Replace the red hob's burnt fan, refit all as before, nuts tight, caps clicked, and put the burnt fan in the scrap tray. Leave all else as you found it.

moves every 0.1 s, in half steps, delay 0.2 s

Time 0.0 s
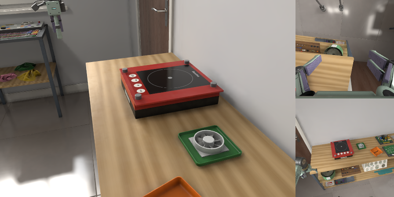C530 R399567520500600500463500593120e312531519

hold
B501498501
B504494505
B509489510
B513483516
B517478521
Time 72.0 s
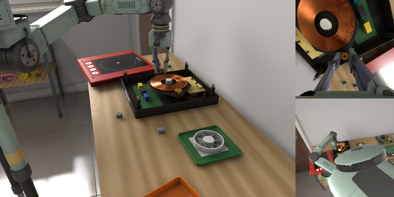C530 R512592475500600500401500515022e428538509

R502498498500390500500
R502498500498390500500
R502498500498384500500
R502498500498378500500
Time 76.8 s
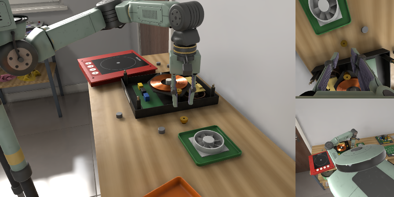C530 R526590412501600499401501513035e467538479

R496504574502606500500
R496516556500608502500
R497516530502606502500
R500508512502604500500e492490506
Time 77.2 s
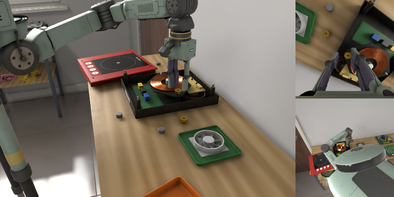C530 R524587428501600499437501578035e460541489

R500502502500606498500e494482502
R500498500500608500500
R500500498500596500500
R500500498500580500500
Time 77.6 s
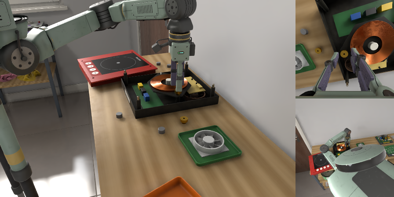C530 R524588431500600499508501600035e458542491

R500500500502554500500
R500500500
R500500500500506500500
hold
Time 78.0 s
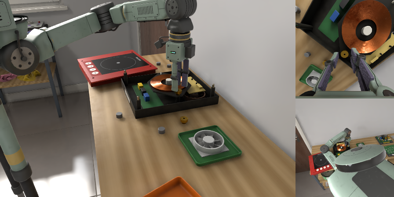C530 R524588430500600500556500583035e459544491

hold
hold
R502510498
R502520498500500500497
R500520500
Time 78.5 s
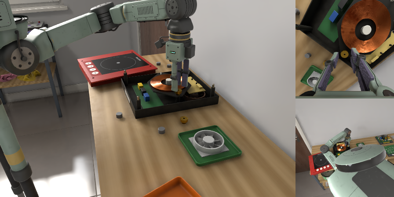C530 R524588430500600500556500583035e459544491

R500514500500500500480
hold
R500502500
hold
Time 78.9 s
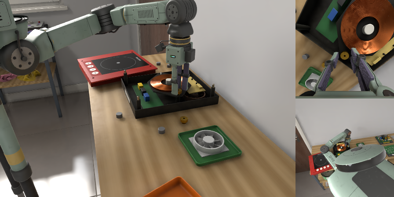C530 R524592430500600500556500583035e459545491

hold
hold
hold
hold
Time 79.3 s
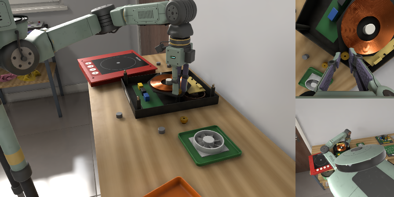C530 R524592430500600500556500583023e459546491

hold
R500500502500500500490
hold
hold
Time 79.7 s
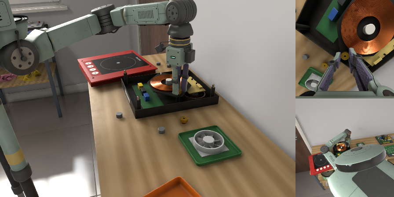C530 R524592430500600500556500583022e459546491

hold
hold
R502500502500492500500
R502500502500450500500
R500500502500404500500
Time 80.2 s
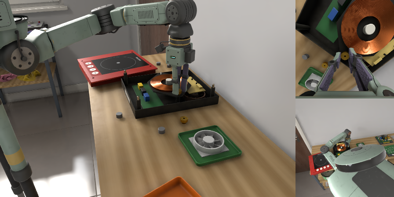C530 R524592430500600500556500583022e459546491

R500500502500378500500
R500500502500376500500
R500500502500374500500
R500500502500374500500
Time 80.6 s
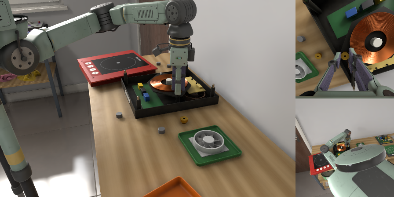C530 R524592430500600500504500600022e458543491

R500500502500376500500
R500500502500372500500e496484500
R500500502500374500500
R498500502500374500500
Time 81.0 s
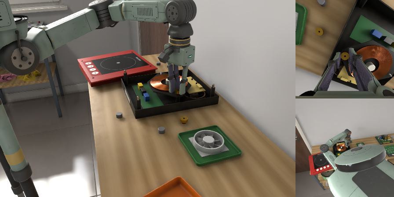C530 R524592430501600500425501566022e457539491

R498500502500376500500
R498500502498376500500
R498500502498376500500
R498500500500374502500
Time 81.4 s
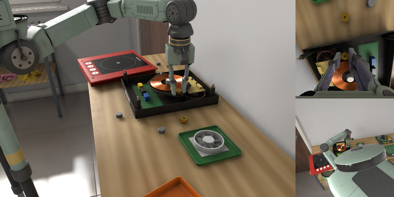C530 R525592430501600500402501482022e457535490

R498500500500374502500
R498500500500376502500e496478494
R498500500500374500500e498498500
R498500500500374500500
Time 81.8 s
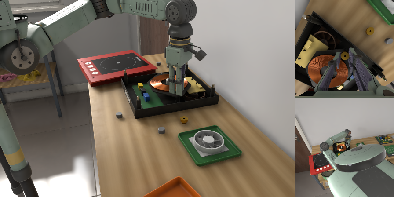C530 R525592430501600500452500412022e455530489

R498500500498376500500e500506502
R500498500498378500500e502506502
R500498500498378500500
R500498500498374500500e500500500
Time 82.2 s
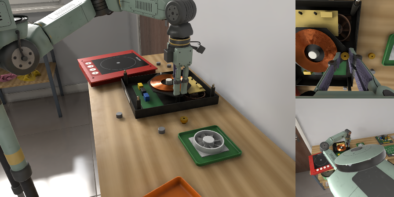C530 R524592430501600500539500408022e455529489

R500498500500376500500e502504500
R500498500500374500500
R500498500500376500500
R502498500500384500500
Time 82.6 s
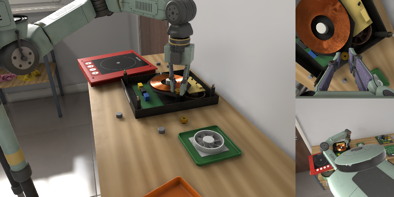C530 R524592430500600500596500472022e455529489

R502498500500424500500
R502498500500468500500
hold
hold
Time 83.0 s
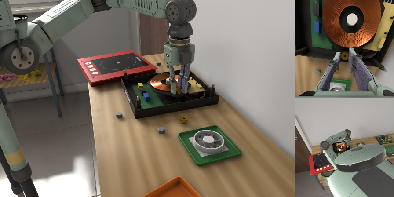C530 R524592430500600500589500546022e454523487

R500500500500500500500
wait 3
R500500500500552500510
R502500500500602500508
R502500500500624500500
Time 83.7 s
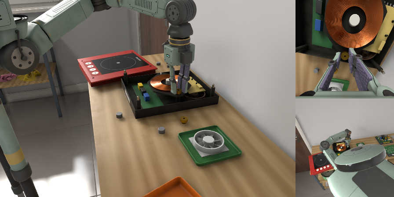C530 R524592430500600500587500548022e454523487

R500500500500622500500
R500500500500624500500
R500500500500624500500
R500500500500624500500
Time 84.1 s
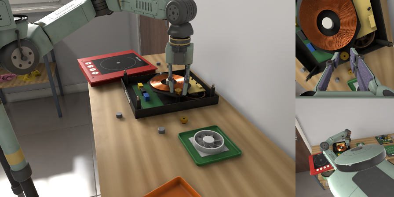C530 R524592430500600500596500471030e455529489

R500500500500624500500
R500500500500622498500
R500500500500624498500
R500502500500624500500e506530504
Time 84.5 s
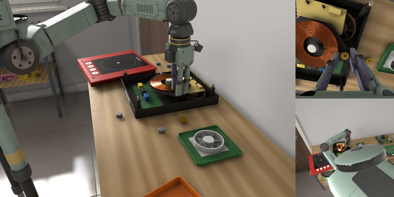C530 R524592430500600500538500407030e457534490

R500502500500622500500
R500502500500624500500
R500500500502624500500
R500500500502622500500
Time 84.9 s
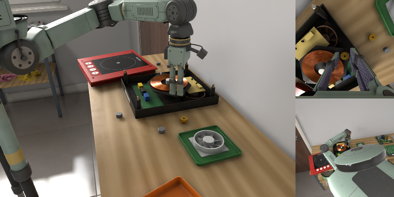C530 R524592430500600499452500412030e458540491

R500500500500622500500
R500500500500624500500
R500500500500624500500
R500500500500624500500
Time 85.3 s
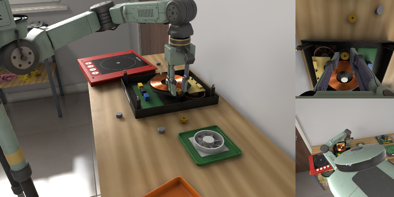C530 R524592430500600500402500483030e458543491

R500500500500624500500
R500500500500624500500e498500502
R500500500500624500500e498490500
R500500500500626500500
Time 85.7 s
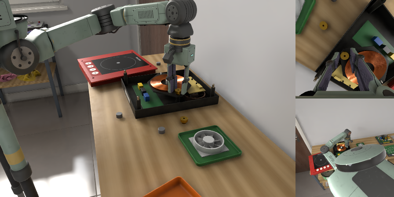C530 R524592430500600500425500566030e459546491

R500500500500622500500
R500500500500624500500
R500500500500608500485
R500500500500526500500
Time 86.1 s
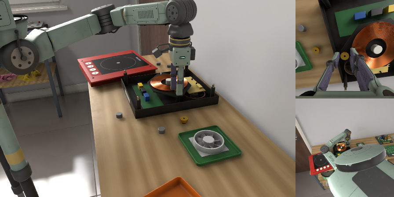C530 R524592430500600500504500600030e459546491

R500500500500434500500
R500500500500386500500
R500500502500376500500
R500500502500374500500
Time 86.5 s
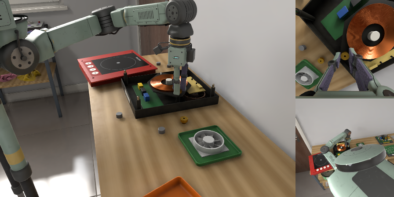C530 R524592430500600500535500594023e459546491

R500500502500374500500
R500500502500374500490
R500500502500374500500
R500500502500374502500
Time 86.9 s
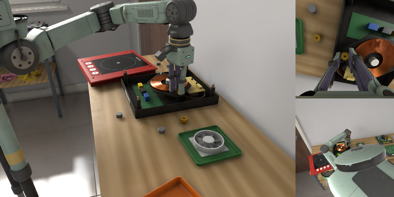C530 R524592430500600500441501581022e458543491

R498500502500376502500
R498500502500378500500e496482498
R498500502500376500500
R498500500500376502500
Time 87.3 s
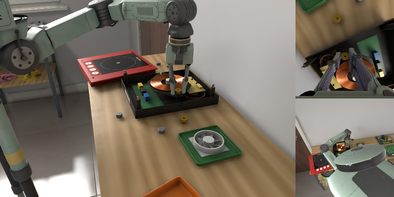C530 R525592430500600499400500504022e457538491

R498500500500376502500
R498500500500374502500
R498500500500376502500
R498500500500378502500
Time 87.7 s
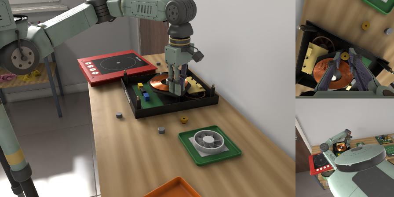C530 R525592430501600500434500425022e456534490

R498500500500378500500
R498500500500374500500e500498500
R500500500498376500500e502510504
R500500500498378500500
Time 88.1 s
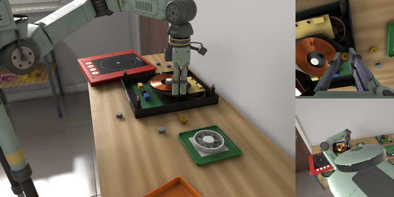C530 R524592430500600500517500402022e455528488

R500500500500376500500e500502500
R500500500500376500500
R500500500500378500500e498488496
R500500500500374500500
